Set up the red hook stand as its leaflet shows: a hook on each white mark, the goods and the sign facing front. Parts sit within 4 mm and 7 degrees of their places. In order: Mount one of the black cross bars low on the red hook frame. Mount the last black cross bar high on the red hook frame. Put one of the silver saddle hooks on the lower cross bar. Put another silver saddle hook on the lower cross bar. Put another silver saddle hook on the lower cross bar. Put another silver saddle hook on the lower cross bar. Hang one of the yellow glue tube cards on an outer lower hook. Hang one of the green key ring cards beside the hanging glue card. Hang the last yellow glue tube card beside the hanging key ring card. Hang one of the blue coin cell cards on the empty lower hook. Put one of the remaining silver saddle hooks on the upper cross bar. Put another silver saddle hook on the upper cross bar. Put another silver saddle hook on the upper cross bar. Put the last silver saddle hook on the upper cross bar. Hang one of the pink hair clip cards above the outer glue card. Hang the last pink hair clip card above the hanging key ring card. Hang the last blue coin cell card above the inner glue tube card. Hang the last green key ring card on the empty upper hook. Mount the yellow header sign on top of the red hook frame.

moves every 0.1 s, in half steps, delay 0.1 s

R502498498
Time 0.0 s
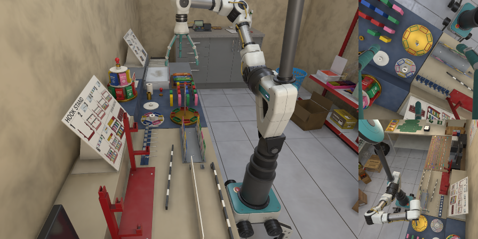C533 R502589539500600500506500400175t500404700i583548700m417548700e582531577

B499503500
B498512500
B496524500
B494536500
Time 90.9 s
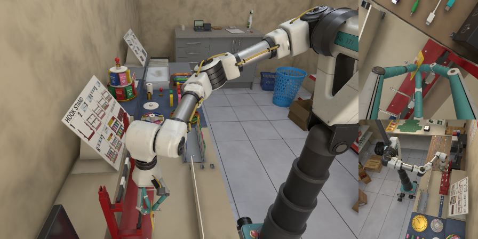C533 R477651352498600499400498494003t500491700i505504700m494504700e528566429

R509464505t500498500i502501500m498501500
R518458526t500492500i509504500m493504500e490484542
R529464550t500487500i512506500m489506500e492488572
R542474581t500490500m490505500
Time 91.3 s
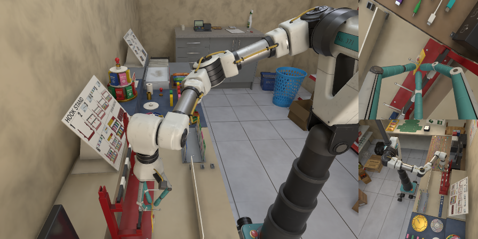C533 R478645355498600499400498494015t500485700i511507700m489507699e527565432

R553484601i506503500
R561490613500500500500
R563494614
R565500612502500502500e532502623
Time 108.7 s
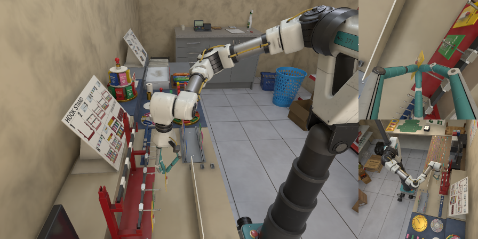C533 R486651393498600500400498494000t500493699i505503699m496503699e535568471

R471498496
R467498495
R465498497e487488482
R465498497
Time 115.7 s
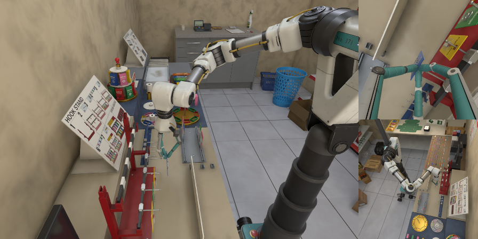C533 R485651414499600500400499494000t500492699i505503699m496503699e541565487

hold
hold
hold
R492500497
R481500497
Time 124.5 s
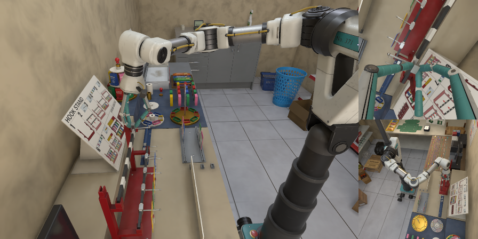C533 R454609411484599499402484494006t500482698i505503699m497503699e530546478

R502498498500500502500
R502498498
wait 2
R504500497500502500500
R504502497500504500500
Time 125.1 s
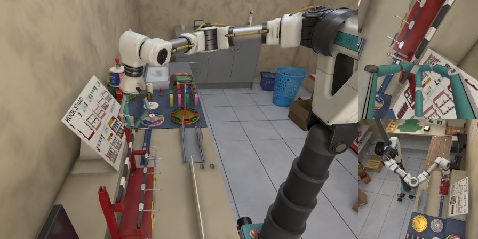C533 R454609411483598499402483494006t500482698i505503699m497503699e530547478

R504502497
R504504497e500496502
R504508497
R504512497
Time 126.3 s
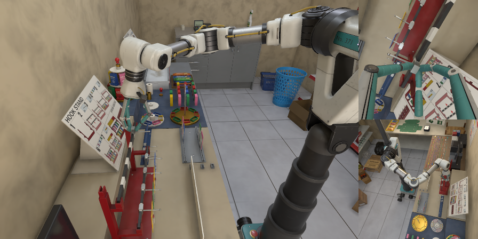C533 R454614411483599499402483496006t500482698i505503699m497503699e530548478

R502514500
hold
hold
hold
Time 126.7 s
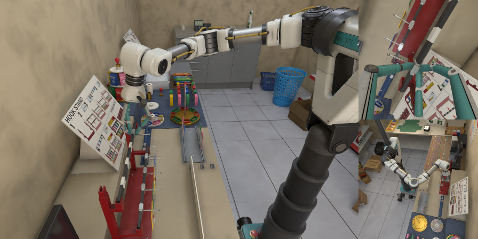C533 R454617411483599499402483495006t500482698i505503699m497503699e530549478

R502498498t500514496i483490492m518488491
Rt500505499i494496498m506496498
Rt500499500i501500500m499500500
R504494497t500499500i501501500m499501500
R505480491t500498500i501501500m499501500
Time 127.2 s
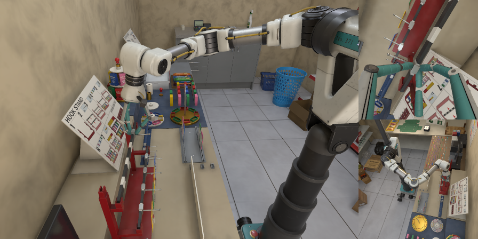C533 R453617411483599499402483496008t500481699i505504699m496504700e530549477

R510464488t500498500i502500500m498500500
R527458504t500494500i506503500m494502500
R545464530t500489500i516508499m483508499
R560486566t500492501i514507500
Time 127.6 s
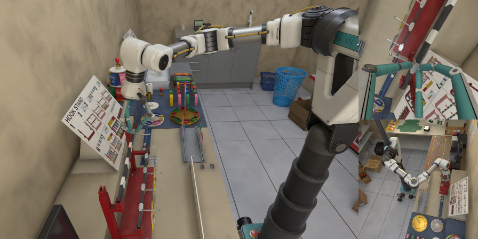C533 R455613411483599499402483495015t500477699i509506699m493505700e530548478

R563510590t500497501m489505500
R555542599t500502500e561512590
R536566596t500503500e559516576
R521586590t500504500
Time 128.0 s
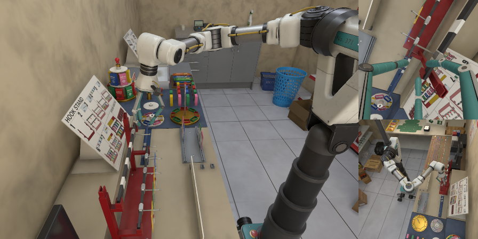C533 R465613425482598499402482496042t500470699i522513699m478513699e539549494

R510596583500498500500
R503602580
R497604577
R486606571500498500500
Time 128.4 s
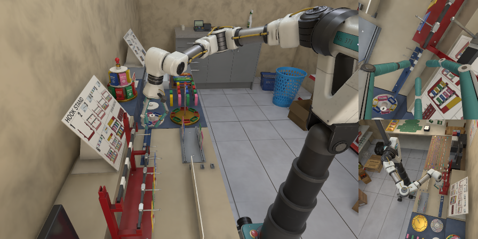C533 R467630441483598499402483495039t500474699i522513699m477513700e548553503

R471606565
R455608553e493534477
R446606544e478534461
R448602534502498502500
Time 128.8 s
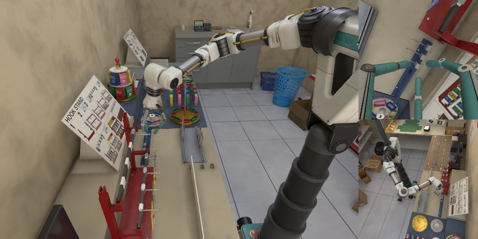C533 R464647452483599498402483494039t500474699i522513699m477513700e551560502

R457594524
R476578514
R491558505
R498530500
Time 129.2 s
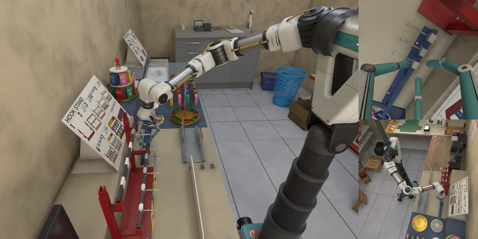C533 R454668458484599499402484493039t500474699i522513699m477513700e546566494

R502514498
hold
hold
hold
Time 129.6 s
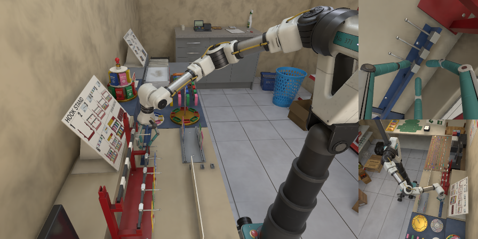C533 R453672459483599499402483493039t500474699i522513699m477513700e546569492

R502498498t500503500i498499500m503499500
R500500498500502500500t500505500i496498500m505497500
Rt500505500
Rt500505500i496498500m504497500
Rt500505500i496498500m505497500
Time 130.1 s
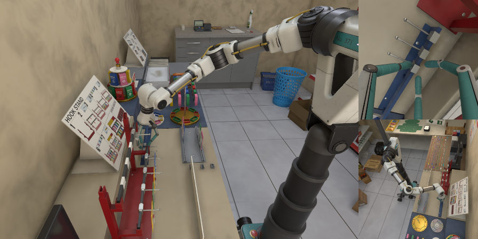C533 R453673458483599499402483494032t500478699i520511699m481511700e546569491

Rt500501500i496498500
R502496498t500499500i496498500m505498500
Ri496498500m505498500
Ri496498500m505497500
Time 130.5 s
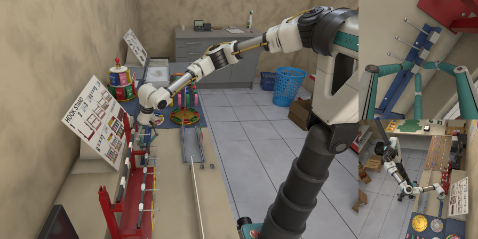C533 R453673458483599499402483494022t500480700i515509699m487508700e546569491

Ri496498500m504497500
Ri496498500m504497500
Ri496498500m505497500
Ri496498501m505497500
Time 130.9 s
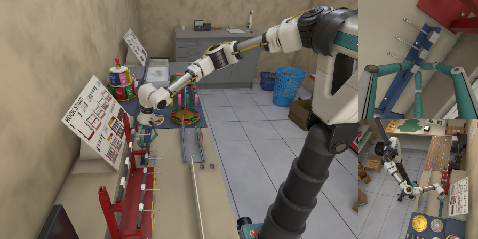C533 R453673458483599499402483494015t500479700i510506699m492505700e546569491

Ri496497500m505497499
Ri496497500
Rt500505499i495497498m506496498
Rt500512496i487492493m514491493
Rt500519494i478487489m523486488
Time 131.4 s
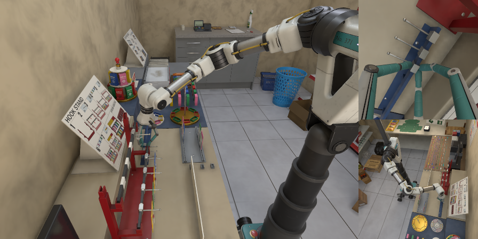C533 R453673458483599499402483494010t500479700i506504700m495503700e546569491

Rt500520492i476486487m525485486
R504496497t500519493
hold
R504494499
R504480499
R504462499
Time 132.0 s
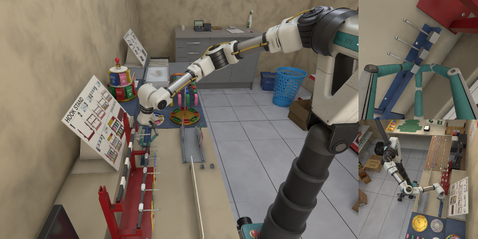C533 R453673458483599499402483494006t500482698i504503699m497503699e546569492

R506446497
R509438493
R520430483
R530420471e511466533
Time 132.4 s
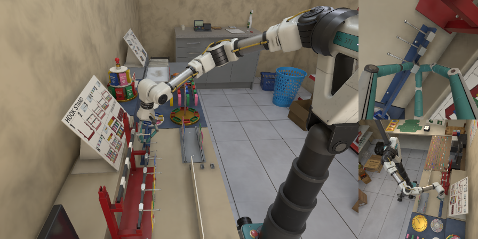C533 R454665458483599499402483494006t500482698i504503699m497503699e547566495

R540408458e513462534
R547400449e508462529
R546396441e503466520
R539396434e495466511
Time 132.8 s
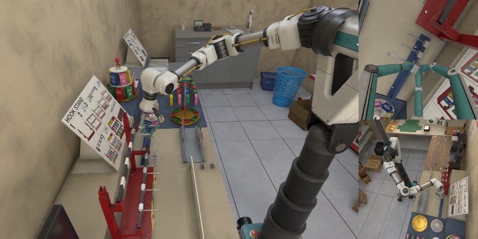C533 R460650452482598499402482494006t500482698i504503699m497503699e549560501

R532396427
R525400422
R518402415
R510406412
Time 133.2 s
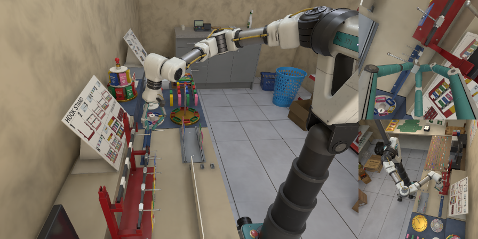C533 R465634442482598499402482494006t500482698i504503699m497503699e547554501

R503410409
R500412405
R496416404e451468440
R492422400e450466432
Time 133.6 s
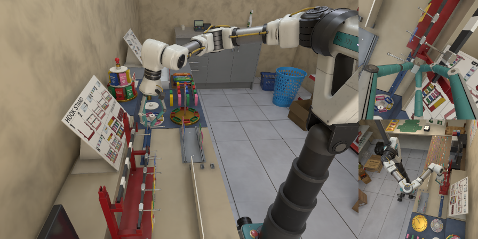C533 R467618426483598499402483494006t500482698i504503699m497503699e539550493

R481442394e450474420
R470464389e450484408
R460490391
R458508403
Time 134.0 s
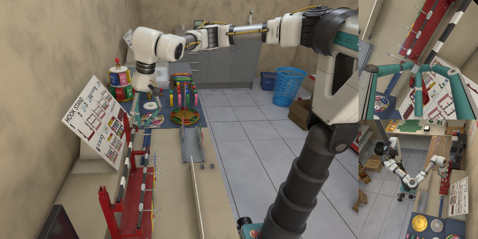C533 R463605406483599499402483494006t500482698i504503699m497503699e530545479

R462518431
R472522460
R484516484
R493508495
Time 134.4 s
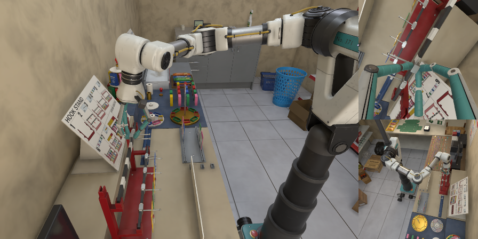C533 R456608392484599500402484494006t500482698i504503699m497503699e525546464

hold
hold
hold
hold
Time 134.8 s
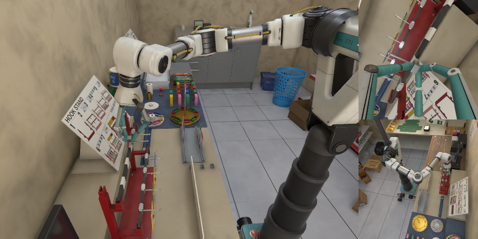C533 R455609392483599499402483494006t500482698i504503699m497503699e525546463

R504500497500502502500
R502502498500504502500
R502504498
R502504498500502500500
R504510497
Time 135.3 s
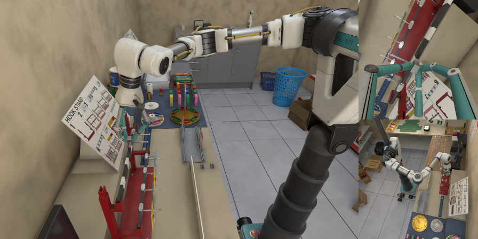C533 R455610392482598499402482495006t500482698i504503699m497503699e525547464

R504514497
hold
hold
Ri477486488
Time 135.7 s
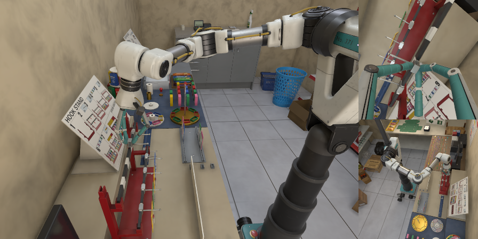C533 R455612392483598500402483496006t500482698i504503699m497503699e525548463

hold
hold
R502508500
R502520500
R502526500
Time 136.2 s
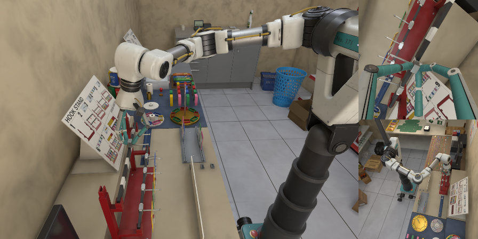C533 R455613391483598499402483496006t500482698i505503699m497503699e525548463

R502522498
R502512498
hold
hold
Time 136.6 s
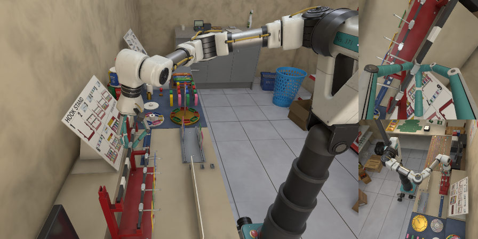C533 R455617392483598500402483496006t500482698i505503699m497503699e526550463

hold
hold
Rt500509498i488493495m512492495
R504496497t500499500i500500501m500500501
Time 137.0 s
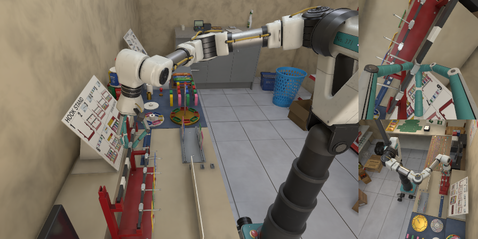C533 R455617392483598499402483496006t500482698i505503699m497503699e526550463

Ri501500500m499500500
R504494497t500499499i501500499m499500499
R504482499t500499500i501500499m499500499
R507466503t500498500i502501499m498501499
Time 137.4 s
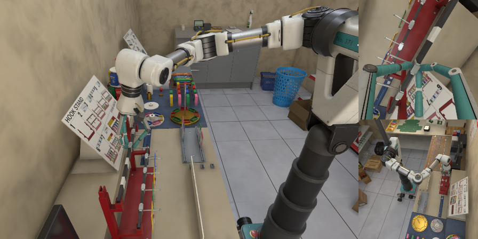C533 R455617392483598500402483496011t500480698i507505699m495505700e526550463

R511458523t500491501i512506500m488506500e504478528
R515462546t500489501i519510500m479510499e511480547
R517474578t500493501i513507501m485507500e522488572
R521484602t500499500m494503500e533494588
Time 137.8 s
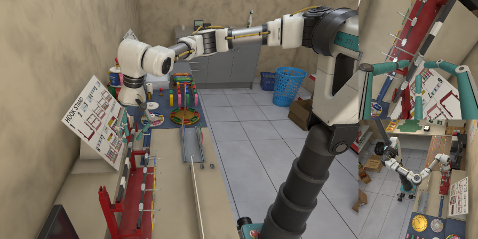C533 R456610397482598500402482496040t500470699i521513699m480512699e526547467

R525494616t500502500i499499500e542498597
R529502619t500503500m501499500e548502596
R535516614t500504500e556506595
R540530609500498498500e559508590
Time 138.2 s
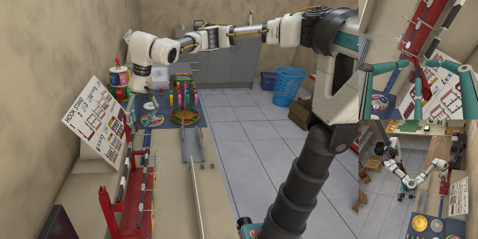C533 R460610418482598499402482496041t500472699i522513700m477513699e533547484

R545546603
R544560595
R536576584
R523588574
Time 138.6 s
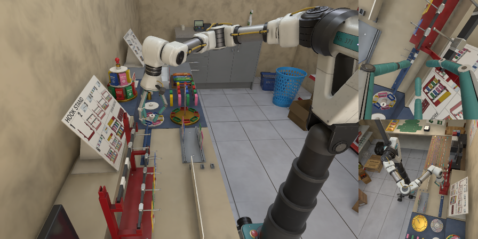C533 R467619436483599499402483495039t500474699i522513699m477513699e544549500

R502600556
R482608541
R463612524e495538479
R454612515502498502500e483540464
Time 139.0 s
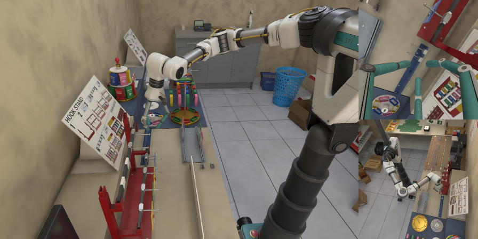C533 R468635446483599499402483495039t500474699i522513699m477513699e550555505

R449610509e477544453
R451608507e476546447
R458602506e480544448
R468596505
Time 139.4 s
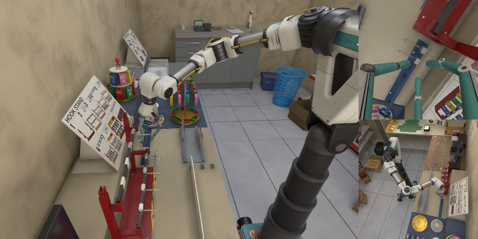C533 R457658449484599499402484494039t500474699i522513699m477513699e547562497

R482574503
R494554501
R500528500
hold
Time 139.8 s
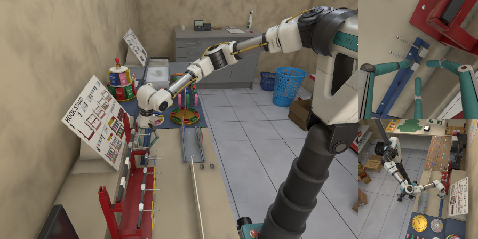C533 R454671449483599499402483494039t500474699i522513699m477513699e544569489

hold
hold
R501500496t500502500i498499500m502499500
R499504494498500500500t500504500i496498500m504498500
Rt500504500i496498500m504498500
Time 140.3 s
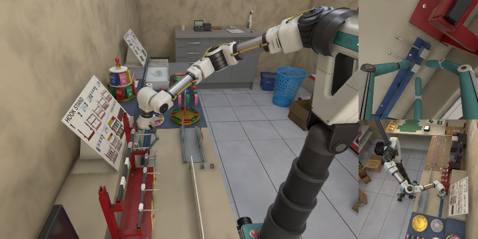C533 R454672449483599499402483494038t500474699i522513699m478513699e544570489

Rt500504500i496498500m504498500
Rt500504500i496497500m504498500
Rt500504500i496497500m504498500
Rt500499500i496497500m504498500
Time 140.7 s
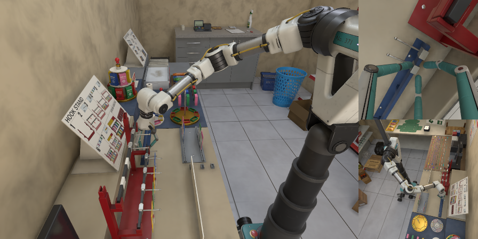C533 R454673449483599498402483494026t500480699i516509699m484510699e544570488

Rt500499500i496498500m504498500
Ri496498500m504498500
Ri496498500m504498500
Ri496498500m504497500
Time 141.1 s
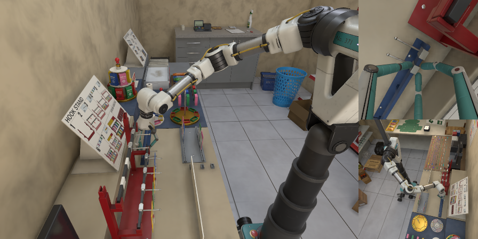C533 R454673449483599499402483494019t500479700i511506699m489507699e544570488

Ri496498500m504497500
Ri496498500m504497500
Ri496497500m504498500
Ri496497500m504497500
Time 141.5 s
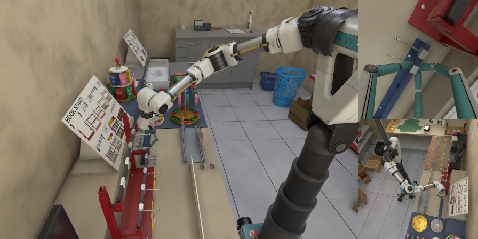C533 R454673449483599499402483494012t500479700i507504700m493504700e544570488

Ri496497500m504497500
Rt500508498i491495496m508495496
Rt500515495i483490491m517490491
R504498499t500521493i476486487m523486487
